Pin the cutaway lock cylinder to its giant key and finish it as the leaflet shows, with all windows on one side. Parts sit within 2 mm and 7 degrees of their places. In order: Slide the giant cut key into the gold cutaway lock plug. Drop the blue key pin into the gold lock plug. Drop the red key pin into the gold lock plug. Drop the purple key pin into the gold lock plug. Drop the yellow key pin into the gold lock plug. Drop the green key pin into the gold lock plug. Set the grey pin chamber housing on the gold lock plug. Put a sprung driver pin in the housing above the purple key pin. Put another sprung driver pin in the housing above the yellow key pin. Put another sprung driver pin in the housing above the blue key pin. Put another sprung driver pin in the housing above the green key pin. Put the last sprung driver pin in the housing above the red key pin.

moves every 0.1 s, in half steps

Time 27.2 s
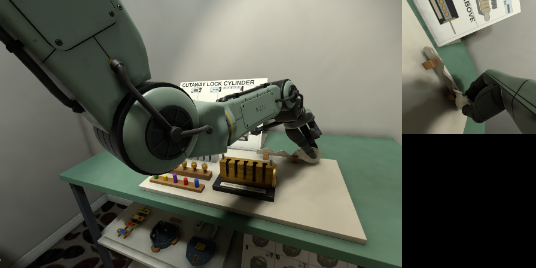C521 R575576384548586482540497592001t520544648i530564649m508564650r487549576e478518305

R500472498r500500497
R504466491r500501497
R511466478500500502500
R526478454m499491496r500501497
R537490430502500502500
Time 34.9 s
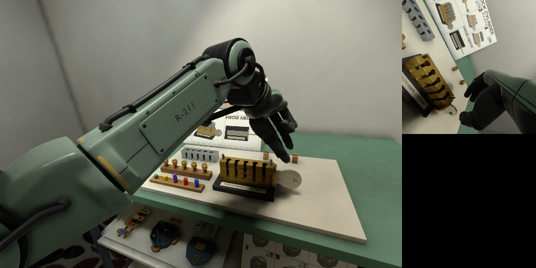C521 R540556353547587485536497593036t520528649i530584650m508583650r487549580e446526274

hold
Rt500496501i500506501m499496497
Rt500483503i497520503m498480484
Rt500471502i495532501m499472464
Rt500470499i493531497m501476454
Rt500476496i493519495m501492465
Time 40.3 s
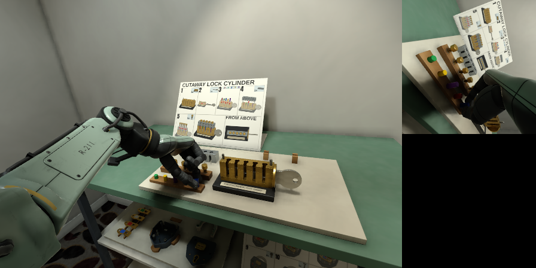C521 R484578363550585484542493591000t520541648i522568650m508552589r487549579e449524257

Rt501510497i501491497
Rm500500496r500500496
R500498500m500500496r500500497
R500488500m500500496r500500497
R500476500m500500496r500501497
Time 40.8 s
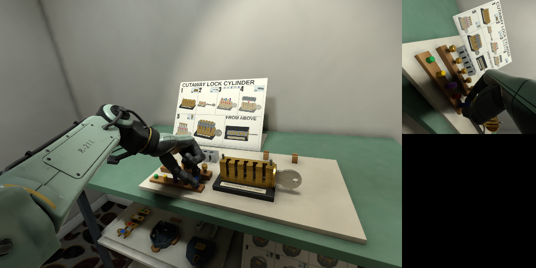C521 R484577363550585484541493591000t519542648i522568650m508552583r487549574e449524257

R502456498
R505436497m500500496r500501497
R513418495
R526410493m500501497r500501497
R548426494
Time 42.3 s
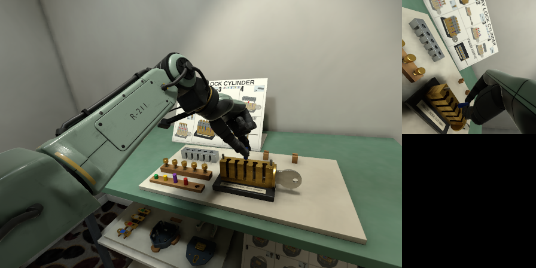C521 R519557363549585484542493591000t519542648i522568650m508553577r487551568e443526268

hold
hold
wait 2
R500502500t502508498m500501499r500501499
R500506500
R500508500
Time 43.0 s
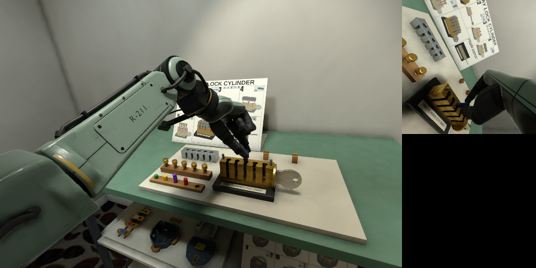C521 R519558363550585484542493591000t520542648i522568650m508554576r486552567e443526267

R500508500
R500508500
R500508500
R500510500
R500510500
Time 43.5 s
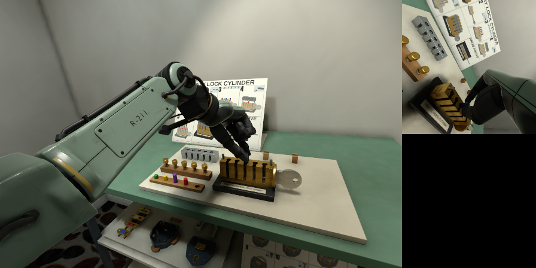C521 R519561363550585484542493591000t520542648i522568650m508554576r486552567e443526267

R500510500
R500508500
R500506500
hold
hold
Rt501507498i501492498
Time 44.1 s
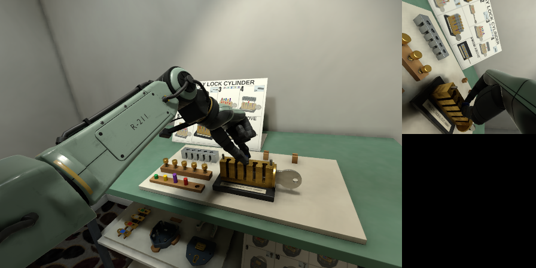C521 R519563363550585484542493591000t520542648i522568650m508554576r486552567e443526267

R500502500t501503499i501497499
Rt500499500i500501500
hold
Ri500501500
Rt500499500
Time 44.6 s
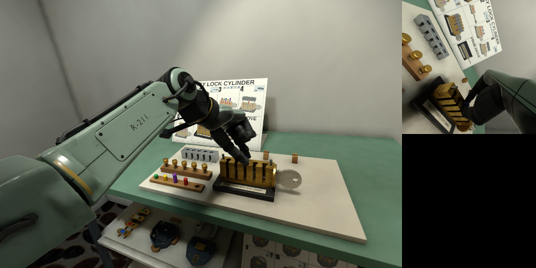C521 R519563363550585484542493591002t520540648i522570650m508554576r486552567e443526266

Rt500498500i499502500
R500498500t500493500i499507500m500500502r500499502
R500486500t500491500i499511500m500499506r500497507
R496474499t500491500i499510500m500496507r500497508
R482466498t500495500i499506500m500500506r500498508
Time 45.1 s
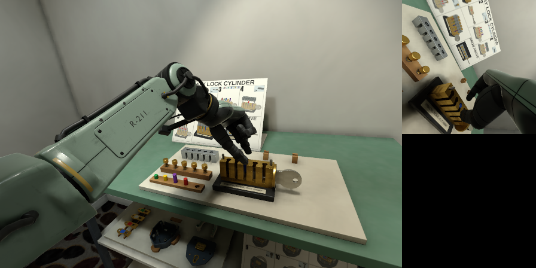C521 R518560363550585484541493591016t520531648i521580650m508552581r487549574e443526267

R462468498i499503500m500501505r500500505
R435480499m500501505r500500503
R415494497m500499504r500500502
R409502498m499500503
R408508499
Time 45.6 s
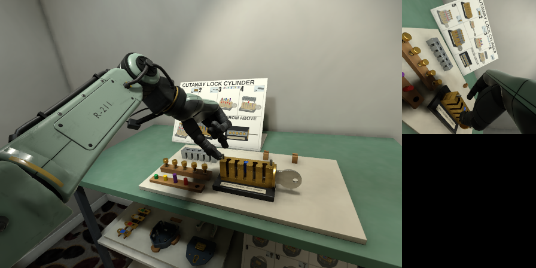C521 R500555362550585484541492591020t520529648i520584650m508552588r487548579e444525260

R409520508
R413536515m500500501
R427550520
R442558523
R462554517
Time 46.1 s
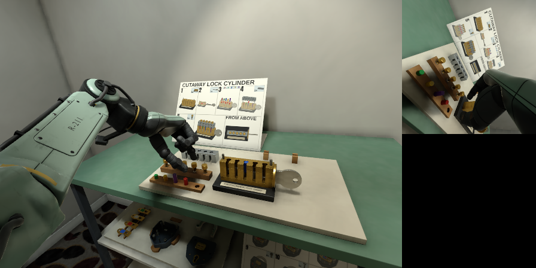C521 R480564365550585484541492591020t520529648i520584650m508552589r487548579e450525261

R480546508
R493532503
R498516502
R500506500
hold
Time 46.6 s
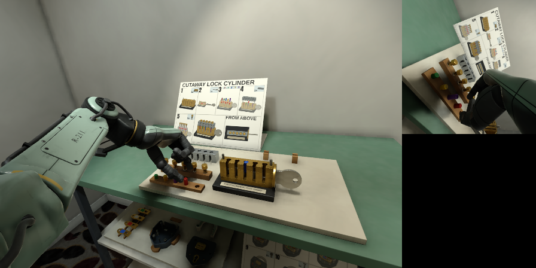C521 R476573367550585484542493591020t520529648i520584650m508552589r487548579e450525262

hold
hold
hold
R500508500t500502501i500496500
R498518500t500504500i501494500
R498522500502498500500t500504500i501494500
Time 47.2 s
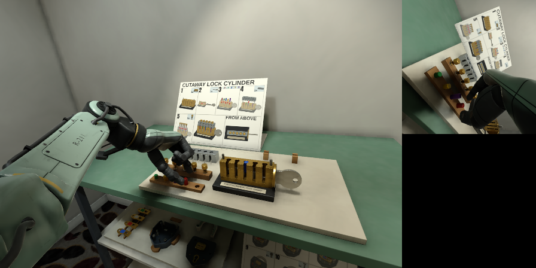C521 R475576367550585484541493591015t520532649i521579650m508552590r487548579e450525262

R500522500t500505500i501494500
R500516498500500500500i500494500
R500510498t500504500i500494500
R500504500t500504500i501494500
Rt500505500i501494500
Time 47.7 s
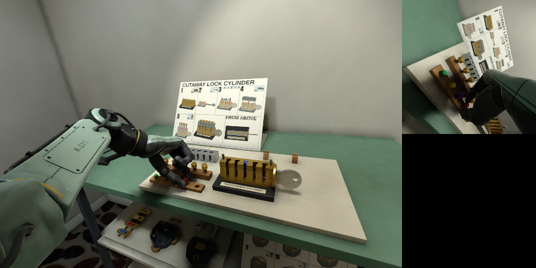C521 R476579367550585485541492591004t520538649i522570651m508552590r487548579e450525261

Rt500505500i501494500
Rt499505500i500494500
Rt500502499i500496499
Rt501506498i501493497m500500498r500500498
Rt501510496i502489495m500500496r500500496
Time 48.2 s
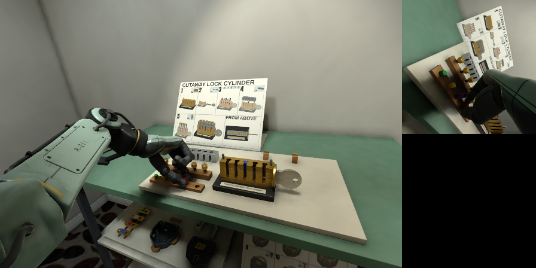C521 R476579367550585485541492591000t520540649i522567651m508552588r487549578e450525261

Ri502490496
Rt501511497i502489496m500500496r500500496
R500498500m500500496r500500497
R500490500m500500496r500500497
R500478500m500500496r500501497
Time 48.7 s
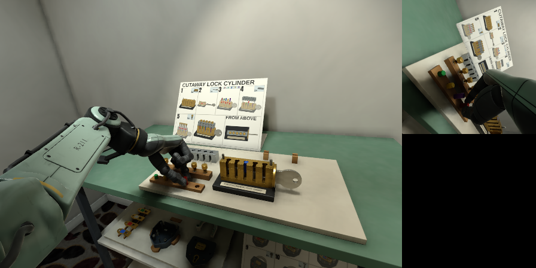C521 R476577367550585485541493591000t520541648i522567650m508553582r487549572e450525261

R500462498
R505446497m500500496r500501497
R522432490
R542424482m500501497r500501498
R557428481
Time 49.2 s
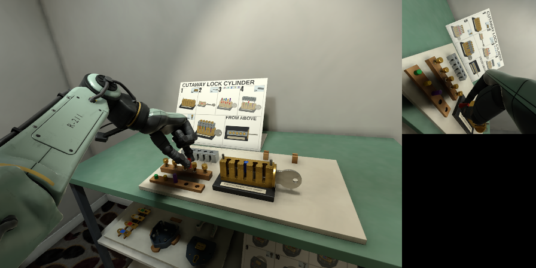C521 R482560364549586485541492591000t520541648i522567650m508553577r487550569e450525259

R566438485r500502498
R578458500
R585478515
R579494522
R565506520
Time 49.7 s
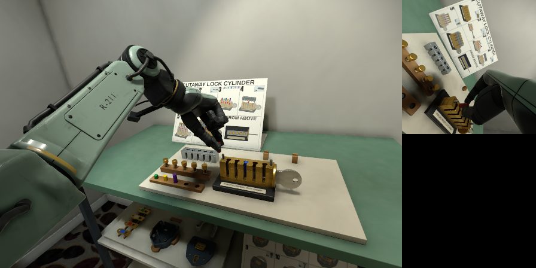C521 R502552366549586485541493591000t520541648i522567650m508554576r487552567e445525264

R542520513
R521530506
R505524503
R500516502
hold
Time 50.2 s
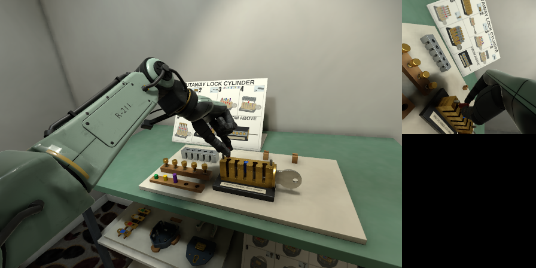C521 R508558368549586485541493591000t520541648i522567650m508554576r487552567e445526267

hold
hold
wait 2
R500502500
R500506500
R502510500
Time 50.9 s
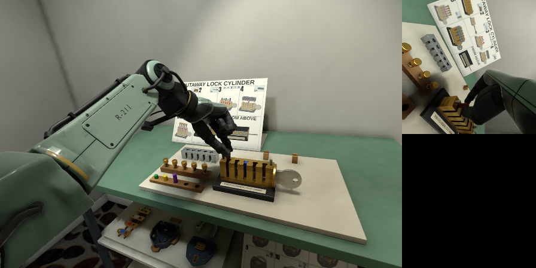C521 R508559368550585485541493591000t520541648i522567650m508554576r487552567e445526266

R502510500
R500510500
R500510500
R500510502
R500508500
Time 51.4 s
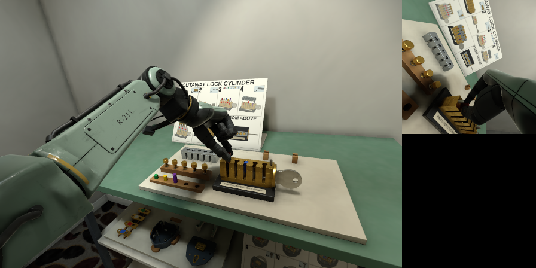C521 R508562368550585485541493591000t520541648i522567650m508554576r487552567e445526266

R500506500
hold
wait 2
Rt501505499i501495499
R500502500t500501500i500499500
Rt500499500i500500499
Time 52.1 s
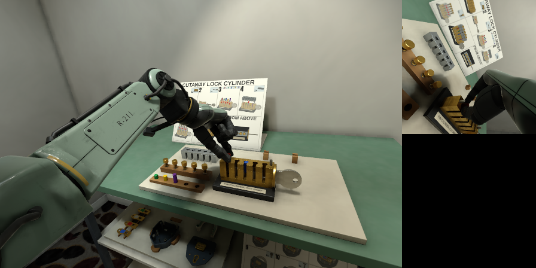C521 R508563368550585485541492591001t520540649i522568651m508554576r487552567e445526266

Ri500500499
Rt500499500i500501500
Ri500501500
Rt500495500i499505500m500500501r500500501
R500498500t500492500i498510500m500499506r500498505
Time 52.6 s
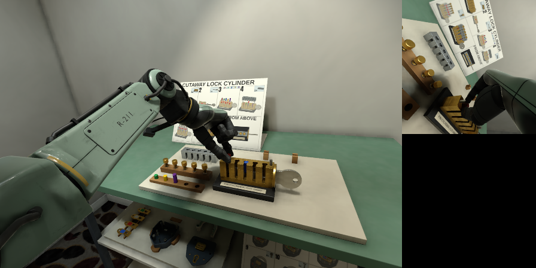C521 R508563368550585485541492591005t519538649i522570650m508554577r487552567e445526266

R498484500t500490500i498513500m500499505r500498506
R494470499m500497506r500499506
R477466493t500497500m500498505r500499506
R454470486t501500500m500499504r500499506
R426486481t500501500m500500503r500499504
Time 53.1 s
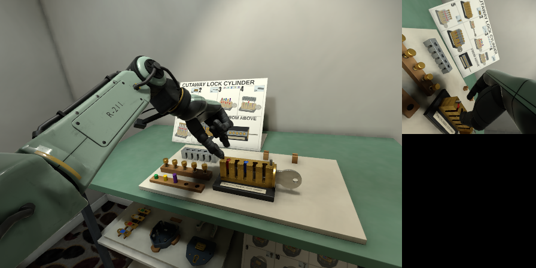C521 R504557367550585485541492591019t519528649i520583650m508551585r487549576e445525264

R410502479m500501502r500499502
R405514495m500501502
R406526511m500501502
R411536527m500501502
R417542536
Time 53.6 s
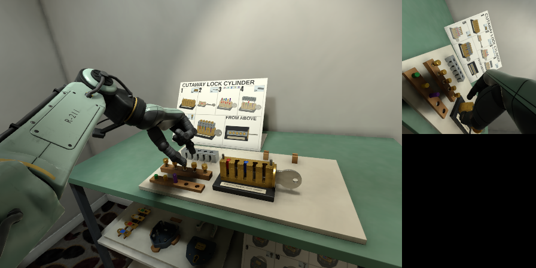C521 R477560367550585485541492591019t519529649i520583650m508552589r487548579e450525262

R437546528m500501501
R462548515
R484536507
R495520503500500502500
R500510500
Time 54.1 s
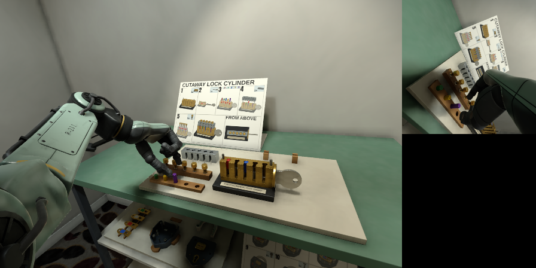C521 R468570371550585484541492591020t519529649i520583650m508552589r487548579e451526267

R500504500
hold
hold
hold
R500510500t500503500i500497500
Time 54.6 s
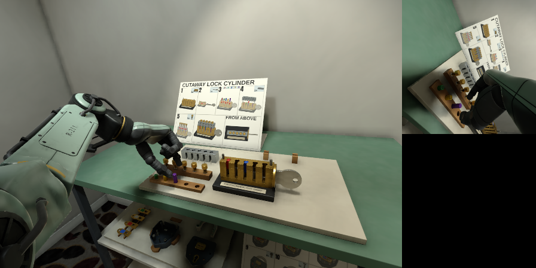C521 R468571371550585484541493591019t519529649i520583650m508552589r487548579e451526267

R498522500t500505500i500495500
R498528500t500505500i500494500
R500530498t500505500i501494500
R500522500t500504500i501494500
R500512500t500504500i501494500
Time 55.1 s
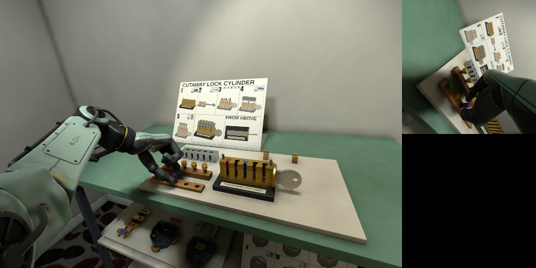C521 R467578371550585484541493591007t520537649i521574650m508552590r487548579e451526267

Rt500504500i501494500
Rt500504500i501494500
Rt500504500i501494500
Rt500505500i500496500
Rt500503499i500496499
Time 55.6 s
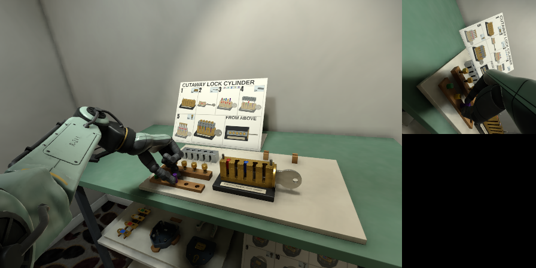C521 R467578371550585484541493591001t519541649i522569651m508552590r487548579e451526267

Rt501507498i501493497m500500497r500500498
Rt501510496i502489495m500499496r500500496
Ri502490496m500500496
Rt501511497i502489497m500500496r500500496
R500498500m500500496r500500497
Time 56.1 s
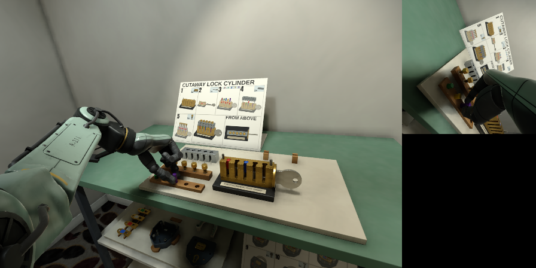C521 R467578371550585484541493591000t520542648i522568650m508552584r487548574e451526267

R500488500m500500496r500500497
R500476498m500500496r500501497
R505458497
R511440496m500500496r500501497
R533436486
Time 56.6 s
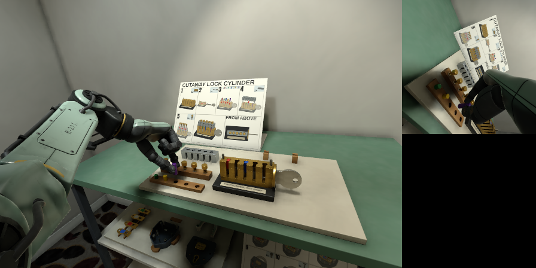C521 R469567370550586485541492591000t519542649i522567651m508552578r487550570e451526266

R556438475m500501498r500501498
R572440468
R578444467m500501499r500502499
R583456472
R586470479
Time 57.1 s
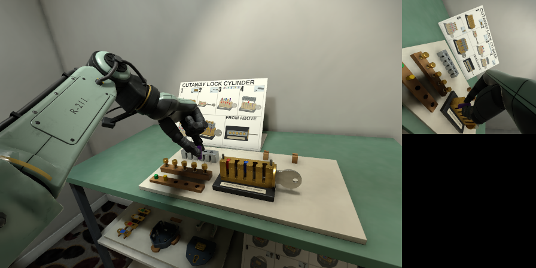C521 R491553362549586485541493591000t519542649i522567651m508554576r487552568e447525259

R587486485
R590496490
R591500492
R595500493
R593502493
